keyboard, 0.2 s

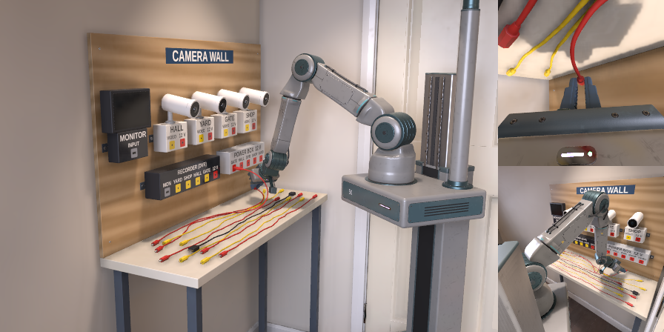R 24 488 2089, -34 60 72, -90 0 -43, 11. Base. Camera 542, 0 19 98, 100 0 0

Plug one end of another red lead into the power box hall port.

> d19 r20 s14 q8 x11
